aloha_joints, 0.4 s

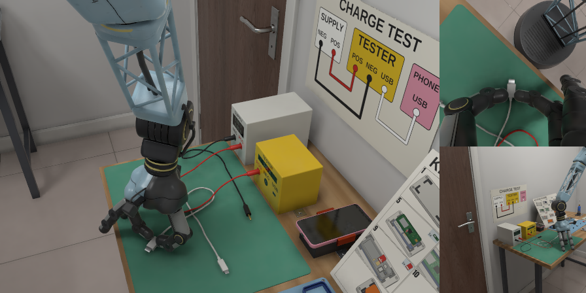R joints 34 53 41 131 -70 40 -72, 479 -3 13, -17 -8 -98, -73 68 7, 9, tips 0 -20 158, 30 102 174, 0 12 160, -30 99 175. Torso joints 562. Camera 480 -601 692, 18 78 -60, 98 -22 0
[0.587, 0.926, 0.713, 2.280, -1.220, 0.693, -1.265, 0.06, 0.000, -0.020, 0.158, 0.030, 0.102, 0.174, 0.000, 0.012, 0.160, -0.030, 0.099, 0.175, 0.562]

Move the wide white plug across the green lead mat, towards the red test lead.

[0.568, 0.937, 0.689, 2.275, -1.241, 0.670, -1.212, 0.00, 0.000, -0.015, 0.156, 0.030, 0.101, 0.174, 0.000, 0.004, 0.156, -0.030, 0.097, 0.176, 0.562]
